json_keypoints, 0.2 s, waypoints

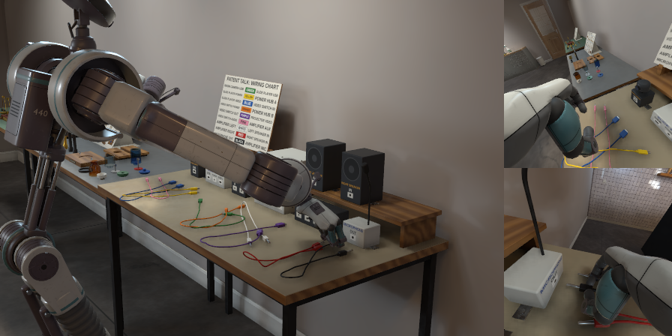R 727 -376 818, 37 -4 -93, -13 -99 -1, 0, tips 23 42 133, 27 70 137, 9 55 79. L 572 511 1035, 25 0 -97, 0 -100 0, 20, tips 24 -30 134, 25 -87 135, 8 -54 93. Base. Camera -589 -1731 1571, 57 78 -26, 81 -59 0
{"right": {"points": [682.3, -371.7, 929.3, 728.0, -366.0, 818.0, 725.4, -386.1, 817.8], "thumb": [23.4, 41.7, 133.4], "index": [27.3, 69.8, 136.7], "middle": [8.8, 55.0, 79.0]}, "left": {"points": [542.6, 511.6, 1151.7, 572.4, 491.4, 1035.5, 572.4, 531.4, 1035.4], "thumb": [24.2, -30.1, 133.7], "index": [25.1, -86.6, 135.0], "middle": [8.4, -54.3, 93.0]}, "base": [0.0, 0.0, 0.000]}

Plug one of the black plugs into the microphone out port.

{"right": {"points": [700.9, -372.2, 931.1, 746.5, -366.5, 819.8, 743.5, -386.3, 819.4], "thumb": [28.0, 68.7, 116.9], "index": [33.3, 42.8, 116.7], "middle": [8.8, 55.0, 78.8]}, "left": {"points": [542.5, 511.5, 1152.1, 572.3, 491.3, 1035.9, 572.4, 531.3, 1035.9], "index": [25.4, -86.8, 135.1], "middle": [8.4, -54.6, 92.9]}, "base": [-0.1, 0.0, 0.000]}
